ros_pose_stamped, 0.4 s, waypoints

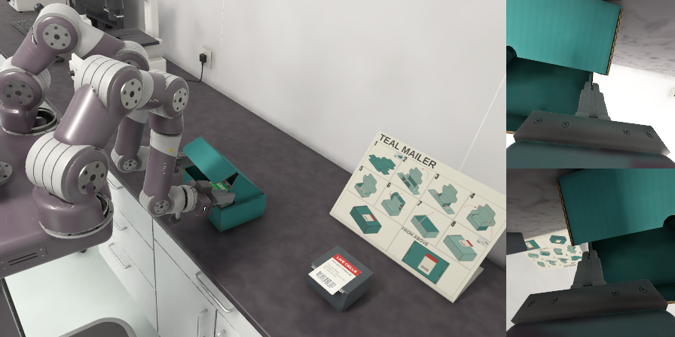R 473 -93 113, 96 -3 -29, 4 100 3, 2. L 474 117 115, 96 1 -30, -2 100 -2, 2. Base. Camera -46 -825 838, 52 64 -57, 82 -57 10
right_pose: {position: {x: 0.4730, y: -0.0932, z: 0.1135}, orientation: {x: 0.022, y: 0.802, z: 0.000, w: 0.597}}
right_gripper: {position: 0.0017}
left_pose: {position: {x: 0.4740, y: 0.1167, z: 0.1148}, orientation: {x: -0.013, y: 0.805, z: -0.004, w: 0.594}}
left_gripper: {position: 0.0017}
base: {forward: 0.0000, left: 0.0000, turn_left: 0.000}

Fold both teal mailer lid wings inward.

right_pose: {position: {x: 0.4695, y: -0.0934, z: 0.1065}, orientation: {x: 0.022, y: 0.781, z: 0.001, w: 0.624}}
right_gripper: {position: 0.0000}
left_pose: {position: {x: 0.4699, y: 0.1168, z: 0.1065}, orientation: {x: -0.014, y: 0.785, z: -0.007, w: 0.619}}
left_gripper: {position: 0.0000}
